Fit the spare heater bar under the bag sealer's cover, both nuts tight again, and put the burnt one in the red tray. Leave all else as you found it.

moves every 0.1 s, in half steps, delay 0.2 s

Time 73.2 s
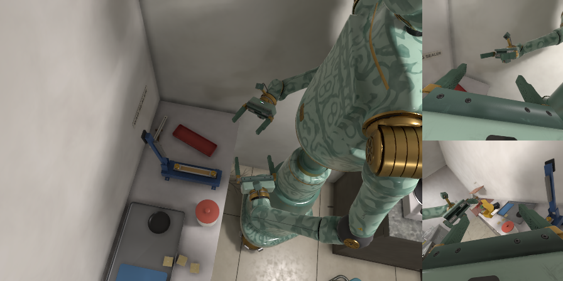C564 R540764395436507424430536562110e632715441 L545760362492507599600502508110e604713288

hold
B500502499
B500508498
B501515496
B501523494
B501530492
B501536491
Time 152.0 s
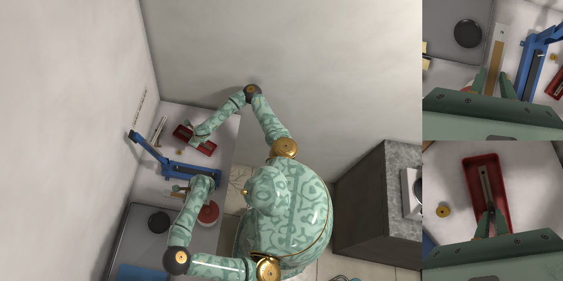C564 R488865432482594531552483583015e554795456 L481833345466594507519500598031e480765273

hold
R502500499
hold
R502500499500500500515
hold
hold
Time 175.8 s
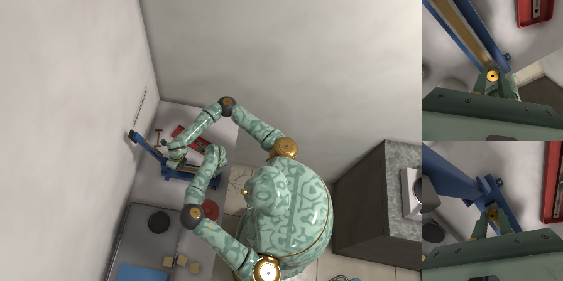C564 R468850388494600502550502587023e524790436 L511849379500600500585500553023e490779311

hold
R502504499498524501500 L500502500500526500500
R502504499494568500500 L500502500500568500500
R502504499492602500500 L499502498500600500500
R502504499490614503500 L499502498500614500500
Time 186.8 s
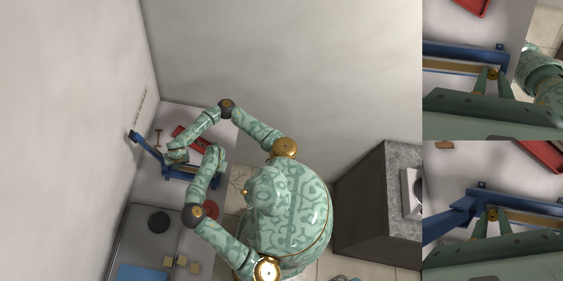C564 R468850388495600502599505510023e524795435 L511850379500600500592500462023e491776312

R499498498491614507500 L502500499500614500500
R500498500493612506500 L504500499500614500500
R500498500493600504500 L504500499500602500500
R500498500495584504500 L504500499500582500500
R500498500499530502510 L504500499500528500510
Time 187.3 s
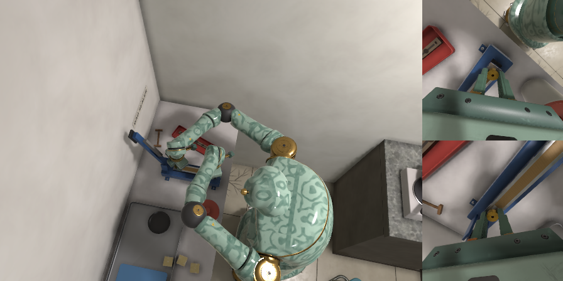C564 R468850388495600502559504420023e525802435 L511850379500600500514500401023e492775312

R500498500502456501500 L504500499500456500500
R500498500506404500500 L504500499500406500500
R500498500508388500500 L502498499500388500500
R500500500508388498500 L500498500500386500500
R502500499508388498500 L500498500500386500500
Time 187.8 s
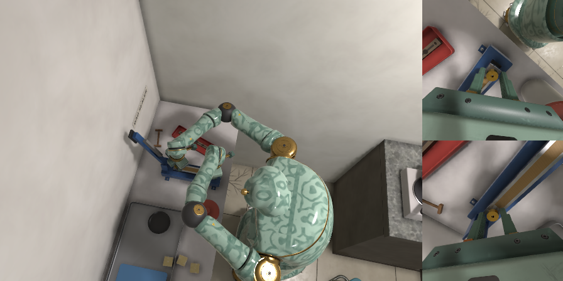C564 R468850388493600501574506433033e525802435 L511850379500600500534500406033e492775312

R502498499508386500500 L499498498500386500500e493514496
R502498499508386500500 L501498498500386500500
R499498498508386498500 L502500499500386500500
R499498498508388498500 L500498500501388502500
R502498499506398500500 L500498500501398502500
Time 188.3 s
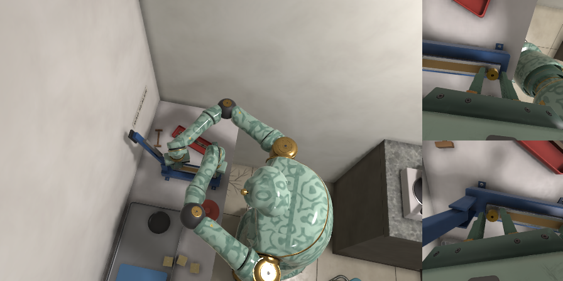C564 R468851388494600502595505530033e525795436 L511850379501600500598499482033e491777312

R502498499506418500500 L502500499500416500500
R502498499502470499467 L502500499500470500467
R500498500496544501500 L500498500500544500500
R502500499494594502500 L500498500500594500500
R500500500492612502500 L500498500500612500500
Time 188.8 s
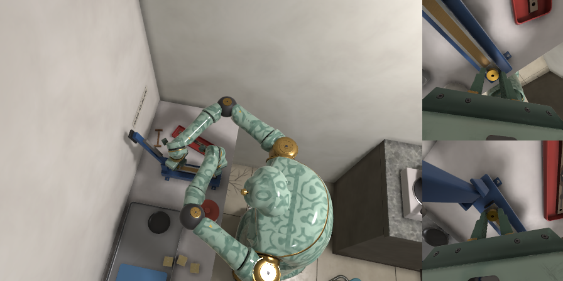C564 R468850388494600501562503579023e524791436 L511850379500600500592500540023e491779311

R500500500490614503500 L502498499500616500500
R500500500490614503500 L502498499500612500500
R500500500491614505500 L502498499500614500500
R500500500491614505500 L502498499500616500500
R500500500491612507500 L502498499500612500500
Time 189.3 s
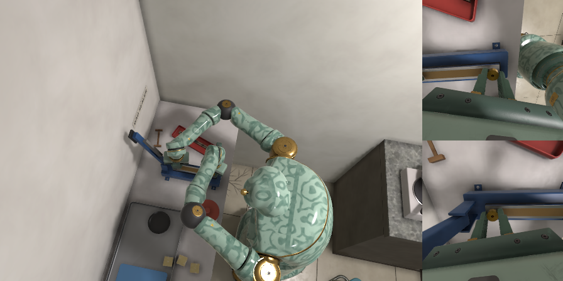C564 R468850388496600502599505489023e524796435 L511850379500600500583500444023e492776312

R500500500493612506500 L502498499500612500500
R500500500495602504500 L502498499500602500500
R500498500495582504500 L504498499500584500500
R500498500499528502510 L504498499500530500510
R500498500502456501500 L504498499500456500500
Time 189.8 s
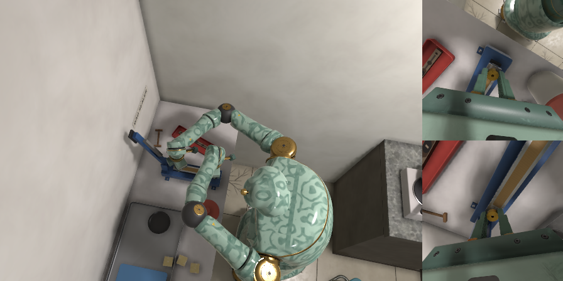C564 R468850388495600501546504411023e525803435 L511850379500600500499500400023e492774312

R500498500506406500500 L502498499500404500500
R500500500508388500500 L500500500500388500500
R500500500508386500500 L500500500502386499500e493514496
R502498499508386498500 L500498500502386499500
R502498499508386498500 L499498498500386500500
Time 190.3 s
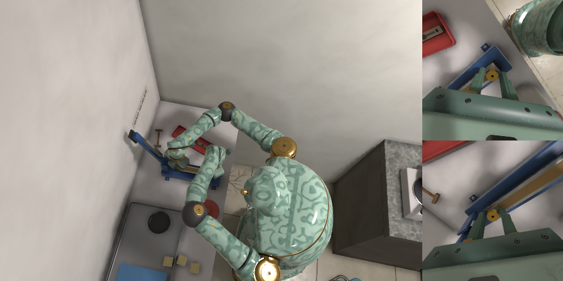C564 R468851388494600501586506450033e525801436 L511850379500600500552500415033e492774312

R502498499508386500500 L499500498500386500500
R502498499508386500500 L502500499500386500500
R501498498508388498500 L502498499500388500500
R499498498508400498500 L500498500500398500500
R500498500506418500500 L500500500500416500500
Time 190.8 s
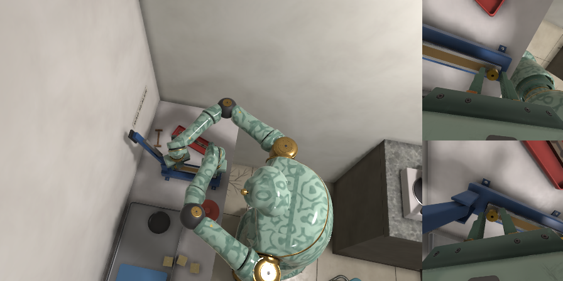C564 R468850388494600501587505550033e525794436 L511850379500600500600500503033e491777311

R502498499502446501500 L502500499500444500500
R502498501500476500500
hold
L500498500500500500500
hold
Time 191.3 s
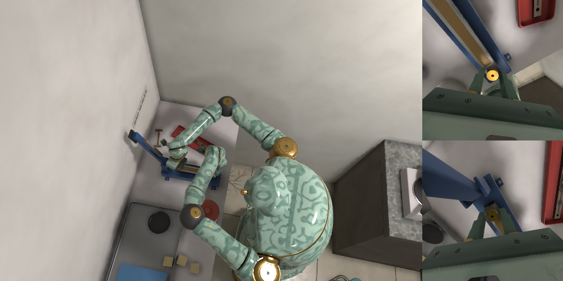C564 R468850388494600501550502587033e525791436 L511850379500600500585500553033e490779311

R501498498500524500467 L502498499500524500467
R501498498496568501500 L502500499500570500500
R502500499492602502500 L501500498501602502500
R502500499492612502500 L502500499501612502500
R502500499490614503500 L502500499500612500500
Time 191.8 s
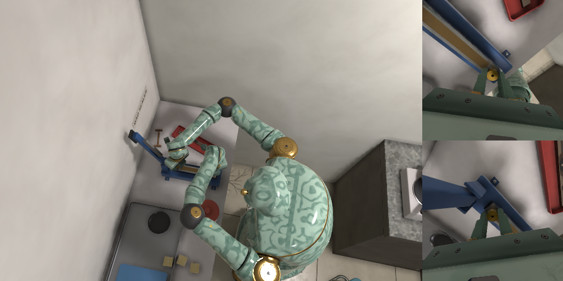C564 R468850388494600502575503566023e524792436 L511850379501600500597499523023e491778311

R500498500490614503500 L501500498498612501500
R500498500490614503500 L501500498499614502500
R500498500491612505500 L501500498500614500500
R500498500493612504500 L502500499500614500500
R500498500493612504500 L502500499500614500500
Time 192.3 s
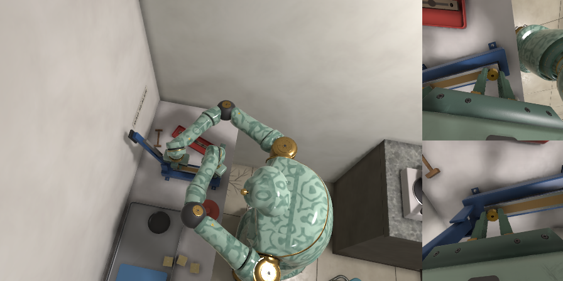C564 R468850388495600502595505468023e524798435 L511850379500600500569500428023e492775312

R500498500493602504500 L502500499500602500500
R500498500495582504500 L501500498501582502500
R500498500499530502510 L501500498500528500510
R500498500504456501509 L501500498500456500509
R502500499508404498500 L502498499500406500500e495512497
